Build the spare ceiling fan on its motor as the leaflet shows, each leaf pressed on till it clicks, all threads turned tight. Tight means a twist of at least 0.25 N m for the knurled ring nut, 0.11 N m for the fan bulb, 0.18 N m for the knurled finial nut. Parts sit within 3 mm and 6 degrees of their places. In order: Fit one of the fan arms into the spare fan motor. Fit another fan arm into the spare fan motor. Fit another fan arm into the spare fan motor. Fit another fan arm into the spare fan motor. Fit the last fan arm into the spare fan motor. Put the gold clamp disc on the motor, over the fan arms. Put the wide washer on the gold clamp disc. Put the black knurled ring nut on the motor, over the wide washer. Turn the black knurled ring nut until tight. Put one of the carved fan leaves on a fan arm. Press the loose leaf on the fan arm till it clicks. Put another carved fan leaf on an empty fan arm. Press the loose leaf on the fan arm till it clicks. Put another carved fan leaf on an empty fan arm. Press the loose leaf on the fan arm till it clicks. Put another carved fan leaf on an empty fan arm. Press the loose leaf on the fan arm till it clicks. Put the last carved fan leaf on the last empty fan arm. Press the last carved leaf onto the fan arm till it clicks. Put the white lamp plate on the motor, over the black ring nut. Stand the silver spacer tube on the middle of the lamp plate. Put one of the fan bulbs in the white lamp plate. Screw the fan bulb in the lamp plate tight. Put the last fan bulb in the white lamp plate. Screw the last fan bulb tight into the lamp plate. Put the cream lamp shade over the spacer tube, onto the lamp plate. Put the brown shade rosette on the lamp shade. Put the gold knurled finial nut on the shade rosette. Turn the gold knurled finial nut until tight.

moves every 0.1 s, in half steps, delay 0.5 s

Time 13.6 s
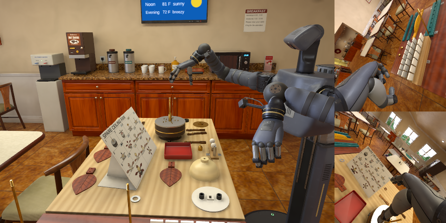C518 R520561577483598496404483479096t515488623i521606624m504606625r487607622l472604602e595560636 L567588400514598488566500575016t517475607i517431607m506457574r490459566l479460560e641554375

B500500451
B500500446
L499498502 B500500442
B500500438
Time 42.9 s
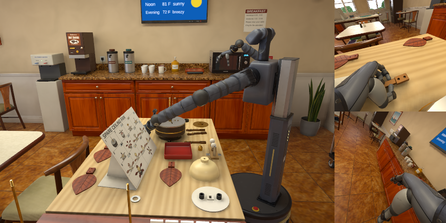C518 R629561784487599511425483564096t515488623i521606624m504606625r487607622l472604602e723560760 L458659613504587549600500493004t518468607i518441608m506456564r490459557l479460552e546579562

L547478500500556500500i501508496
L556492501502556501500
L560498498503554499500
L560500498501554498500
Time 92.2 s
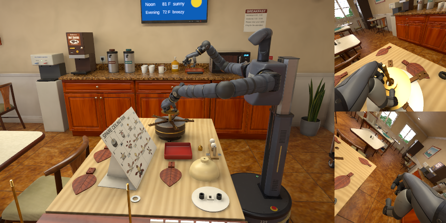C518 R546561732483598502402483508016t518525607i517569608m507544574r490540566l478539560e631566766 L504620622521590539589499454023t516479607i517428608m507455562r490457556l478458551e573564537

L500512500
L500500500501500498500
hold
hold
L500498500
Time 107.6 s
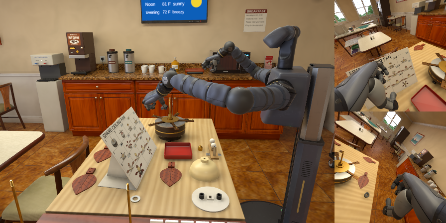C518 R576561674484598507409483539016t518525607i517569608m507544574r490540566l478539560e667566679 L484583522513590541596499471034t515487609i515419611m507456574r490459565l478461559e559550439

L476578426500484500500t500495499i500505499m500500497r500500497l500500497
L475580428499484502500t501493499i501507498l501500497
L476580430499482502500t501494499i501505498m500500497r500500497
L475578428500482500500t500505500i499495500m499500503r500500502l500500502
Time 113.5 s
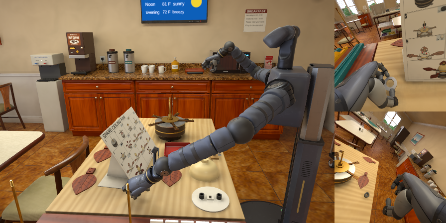C518 R576561674484598507409483539016t518525607i517569608m507544574r490540566l478539560e668566679 L464655462492591541598500518022t517479607i517429608m506456566r490459560l479460554e561577438

L556428569502524501500i501508497r500499498
L549436560502520501500l500500499
L538450548501516498500
L524468531501510498500
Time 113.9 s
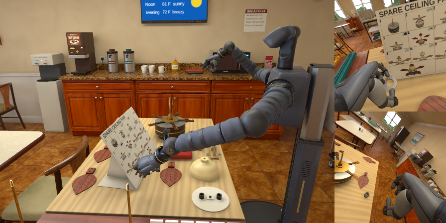C518 R576561674484598507409483539016t518525607i517569608m507544574r490540566l478539560e668566679 L476639476499591541600500502022t517479607i517428608m506455566r490458558l478459553e569567429

L510488515
Lt499495498i501507497m500500499
L500498500500502500500t499497499i501505498
Lt499498499i501504499m500501502r500500501l501500501
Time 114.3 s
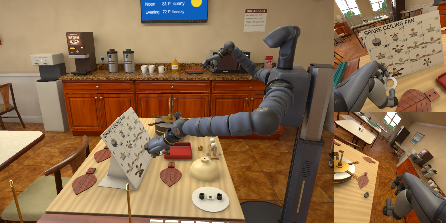C518 R576561674484598507409483539016t518525607i517569608m507544574r490540566l478539560e668566679 L488625489504591541599501487023t517479607i517429608m506455563r490457556l478458551e575563424

Lm500501503r500501502l501501502
L500500500r500501502 B500500497
Lm500500502 B500500488
B500500475
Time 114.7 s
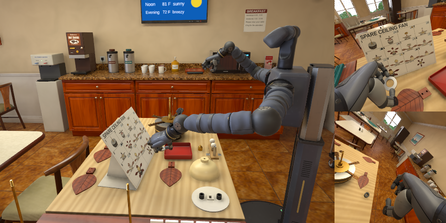C518 R576561674484598507409483539016t518525607i517569608m507544574r490540566l478539560e668566679 L490622492506591541599500484023t517479607i517429608m506455563r490457556l478459551e576563423

R504500502 L500500504 B500500461
B500500449
R503500504 L500498504 B500500439
B500500432
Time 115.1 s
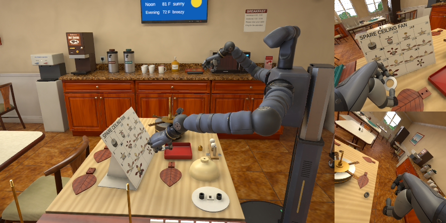C518 R577561674484598507410483539016t518525607i517569608m507544574r490540566l478539560e668566679 L490622493507591541599500483022t516479607i517428608m506456565r490458558l479459553e576563424

R502500501 B500500428
B500500425
R503500499 L502498501 B500500425
B500500427
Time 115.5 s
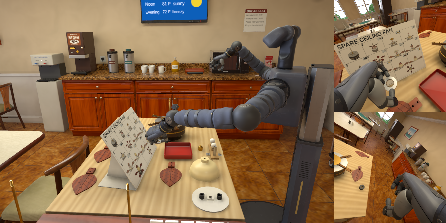C518 R595561684485598509415483550016t518525607i517569608m507544574r490540566l478539560e683566677 L485623515512591540596500471022t516479607i517428608m506456566r490458558l479460553e564563433

B500500432
B500500439
L499500497 B500500449
B500500460
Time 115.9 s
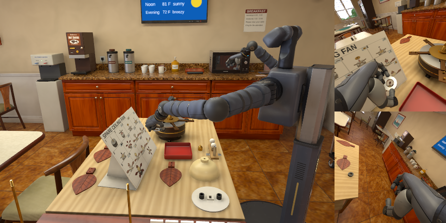C518 R628561694488598512428483568016t518525607i517569608m507544574r490540566l478539560e712566669 L484622554520591536587500450022t516479607i517428608m506456566r490458558l479460553e543563456

R498498499 L497500496 B500500472
R496498500 B500500486
L497500496
R496500498
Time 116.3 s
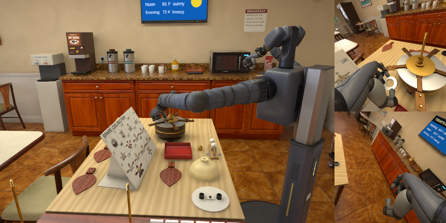C518 R660561697490598514443483580016t518525607i517569608m507544574r490540566l478539560e738566654 L491622588527591531575500434022t516479607i517428608m506456566r490458558l479460553e529563482

R498500499
hold
hold
hold
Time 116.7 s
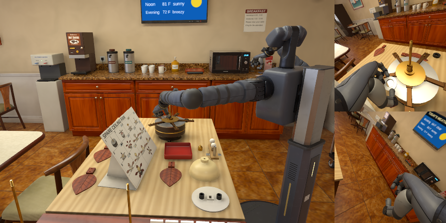C518 R671561697491598515449483584016t518525607i517569608m507544574r490540566l478539560e748566647 L495622600529591529570500429022t516479607i517428608m506456566r490458558l479460553e525563494

hold
L500470500500506500500
L500438500500514500500
L499408502500520500500t500497499i500505498r500500501l500500501
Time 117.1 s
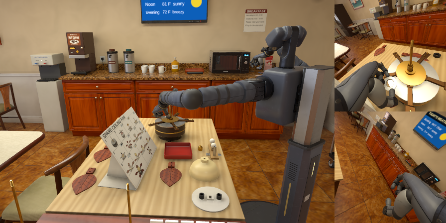C518 R670561697491598515449483584016t518525607i517569608m507544574r490540566l478539560e748566647 L495622599529591530571500429022t516479607i517428608m506456566r490458558l479460553e525563493

L502394508500524500500t501498499
L511396531500526500500t501497499
L521414554500526500500t500498499
L534450581500526500500i501504498
L540484596498524499500e481490587
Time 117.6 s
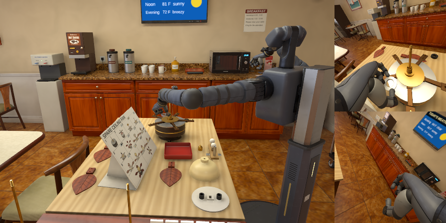C518 R670561697491598515449483584016t518525607i517569608m507544574r490540566l478539560e748566647 L494616599531591528567501426022t516479607i517428608m506456566r490458558l479460553e525562493

L534506581498520499500e487492575
L522510552500512500500
L510508524t499497499i500505499
L503502506i500504499
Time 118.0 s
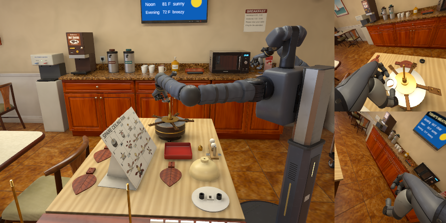C518 R670561697491598515449483584016t518525607i517569608m507544574r490540566l478539560e748566647 L497595605535591523552501415022t517479607i517429608m506456566r490458559l478460554e522560499

L501500498502500501500
hold
Lt500498499
L500502500
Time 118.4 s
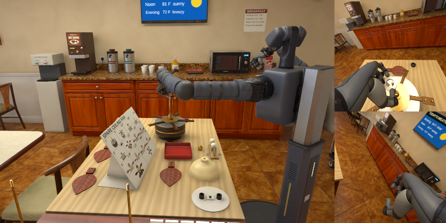C518 R670561697491599515449483584016t518525607i517569608m507544574r490540566l478539560e748566647 L504594621538591516539500408022t517479607i517429608m506456566r490458559l478460554e519559515

L500520500501500498500
L500540500
L500560500
L500574500
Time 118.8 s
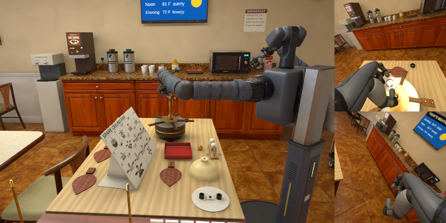C518 R670561697491598515449483584016t518525607i517569608m507544574r490540566l478539560e748566647 L505594622538591517539501408022t516479607i517429608m506456566r490458559l478460554e519559516

L500580500501500498500
L500576500
L500562500e501514503
L500544500e501508503
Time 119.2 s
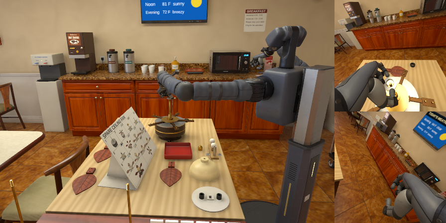C518 R670561697491598515449483584016t518525607i517569608m507544574r490540566l478539560e748566647 L505599622539591517539501408022t517479607i517429608m506456566r490458559l478460554e519560516

L500522500e500506504
Le501504498
hold
hold
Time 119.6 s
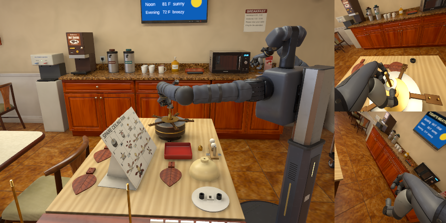C518 R670561697491598515449483584016t518525607i517569608m507544574r490540566l478539560e748566647 L505615622540590517539500408022t517479607i517429608m506456566r490458559l478460554e519565516

hold
hold
hold
L502498501
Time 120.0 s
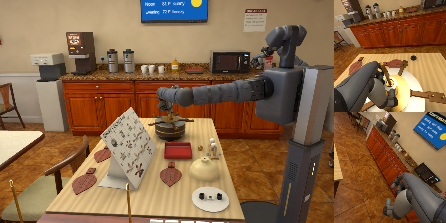C518 R670561697491598515449483584016t518525607i517569608m507544574r490540566l478539560e748566647 L505621622540590517539501408022t517479607i517429608m506456566r490458559l478460554e519567517

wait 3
L501512498501500498500
L501520498
L498516499
hold
hold
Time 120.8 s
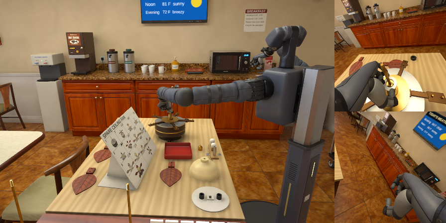C518 R670561697491598515449483584016t518525607i517569608m507544574r490540566l478539560e748566647 L505621622540590517539501408022t517479607i517429608m506456566r490458559l478460554e519567517

hold
L501502498
L501506498
L500510500
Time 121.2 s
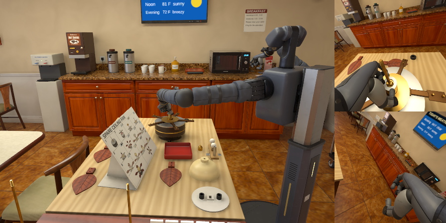C518 R670561697491598515449483584016t518525607i517569608m507544574r490540566l478539560e748566647 L505624622540590518539501408022t517479607i517429608m506456566r490458559l478460554e519568517

L500510500
L500510500
L500512500
L500512500
L500510500
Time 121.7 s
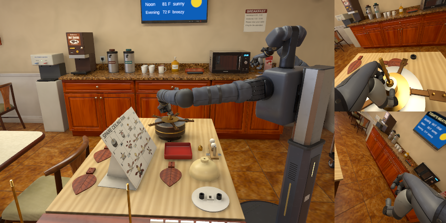C518 R670561697491598515449483584016t518525607i517569608m507544574r490540566l478539560e748566647 L505625622540590518539501408022t517479607i517429608m506456566r490458559l478460554e519568517

L500510500
L500510500
L501510498
L501512498
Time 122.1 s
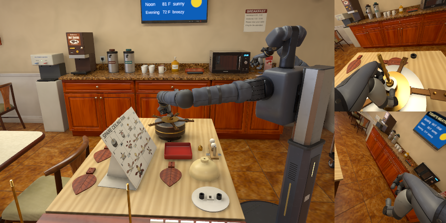C518 R670561697491598515449483584016t518525607i517569608m507544574r490540566l478539560e748566647 L505628622540590518539501408022t517479607i517429608m506456566r490458559l478460554e519569517

hold
L500502500
hold
hold
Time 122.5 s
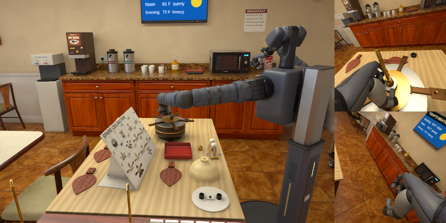C518 R670561697491598515449483584016t518525607i517569608m507544574r490540566l478539560e748566647 L505630622540590518539501408022t517479607i517429608m506456566r490458559l478460554e520570518

Lt500499499i501503499
L500498500t500499500i500501500
Lt500501500i500499500
L500488500t500503500i500497500
L500450500t499504500i499496500e497478496
L500418500t499507503i499492503m500501503r500500502l500500502e498468492
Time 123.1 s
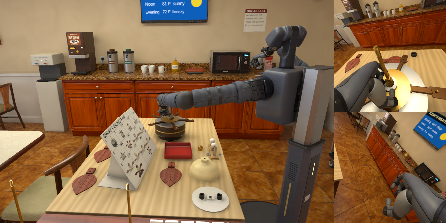C518 R670561697491598515449483584016t518525607i517569608m507544574r490540566l478539560e748566647 L505631622540590518539501408022t517479607i517429608m506456566r490458559l478460554e520571518

L501438498i499494503m500501505r500500503l500500503e498478495
L501478498t499503502m500500506r500500503e499492497
hold
Lr500500502l500500502
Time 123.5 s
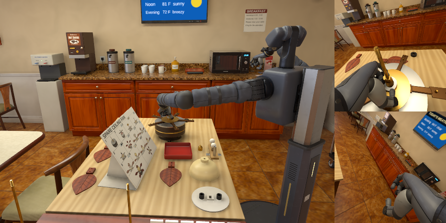C518 R670561697491598515449483584016t518525607i517569608m507544574r490540566l478539560e748566647 L505630622540590518539501408024t517480607i517427608m506456566r490458559l478460554e520571518

Lm500500501
Lt501502503i499497504
Lt502508510i499489511r500501501l501501501
Lt501516513i499481512
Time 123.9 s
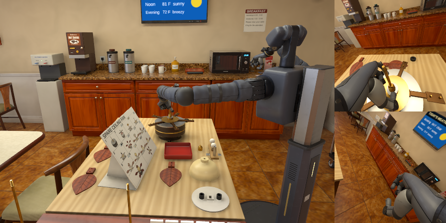C518 R671561697491598515449482584016t518525607i517569608m507544574r490540566l478539560e748566647 L505618622540590518539501408034t515487610i516420611m506457571r490458562l478460556e519566516

Lt499521509i501483508m500500501r500501501
Lt499516503i501488501r500501501
Lt500507500
Lt500502499
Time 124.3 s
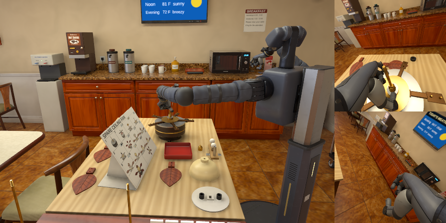C518 R670561697491598515449483584016t518525607i517569608m507544574r490540566l478539560e748566648 L505619622540590518539501408035t515488611i515419612m506456574r490458564l478460558e519566516

hold
hold
hold
hold
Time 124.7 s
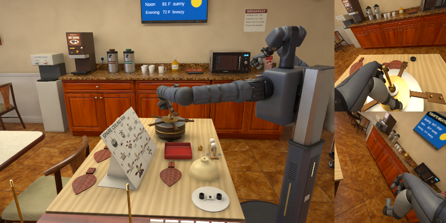C518 R670561697491598515449483584016t518525607i517569608m507544574r490540566l478539560e748566647 L505619622540590518539501408069t515510624i515397624m506456574r490460565l479461559e519566516

hold
hold
hold
hold
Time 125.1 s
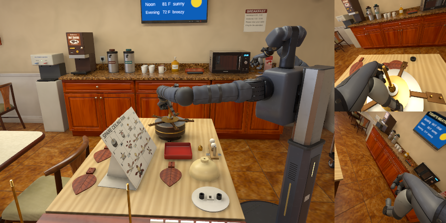C518 R670561697491598515449483584016t518525607i517569608m507544574r490540566l478539560e748566647 L505619622540590518539501408072t515512623i515394623m506456575r490460566l479461559e519566516

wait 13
L470492500498506499500t500492502i500508502
L440486502498512499500t500482502i500518502
L430484508498516499500i500517501
L429484514497518501500t499488500i500512500
L432482521497516501500t499496500
L463488548499512502500i500501500
L500500581t500495500i500505500m500500499r500500499
L536512594501498503500t500497500i500502500m499500500r500500501
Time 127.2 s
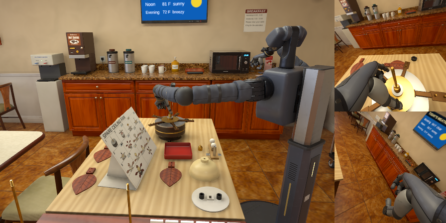C518 R671561697491598515449483584016t518525607i517569608m507544574r490540566l478539560e748566647 L498617622541590515535500406059t516504624i515404625m506456575r490460566l479461559e519567520

L564518593501490503500t500501500m499500500r500500501e511498526
L577520584500482504500t500499500m500500501
L582518580501476503500m501500500
L586518580499468502500
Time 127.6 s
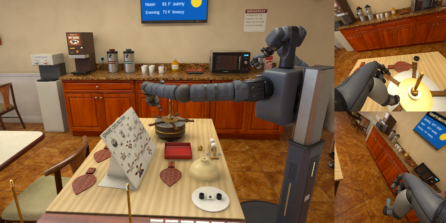C518 R670561697491598515449483584016t518525607i517569608m507544574r490540566l478539560e748566648 L486614628543590509524499403042t515493625i515415625m506456575r490460566l479461559e521568540

L589518579497462501500
L582522571498460499500e513464539
L574530562501458498500e521458550
L565540557501456498500e530468563
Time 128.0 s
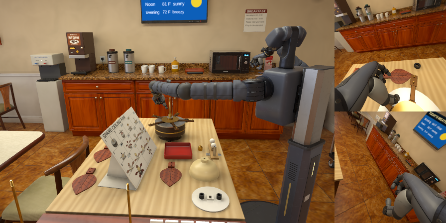C518 R670561697491598515449483584016t518525607i517569608m507544574r490540566l478539560e748566648 L497617648541591511529499404039t515491625i515418625m506456574r490460566l479461559e524568550

L561554560501458498500e539494571
L559570563504458497500e549518578
L556580564505458498500
L549578560506462501500
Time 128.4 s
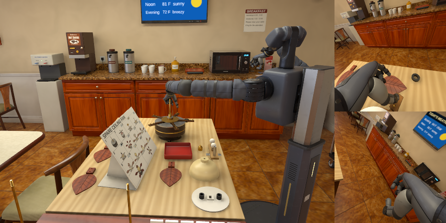C518 R670561697491598515449483584016t518525607i517569608m507544574r490540566l478539560e748566648 L516622665536591520553498415037t515489625i515418625m507456574r490460566l479461559e526563556

L536564547506470501500
L522546530504480500500
L509522514502488501500
hold
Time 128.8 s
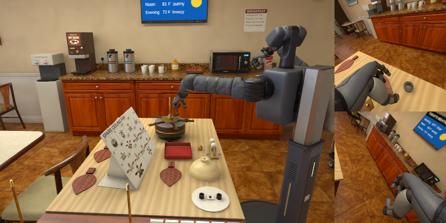C518 R670561697491598515449483584016t518525607i517569608m507544574r490540566l478539560e748566648 L529633678529590531576498435037t515489625i515418625m507456574r490460566l479461559e534561571

L498500499
hold
hold
L500514500
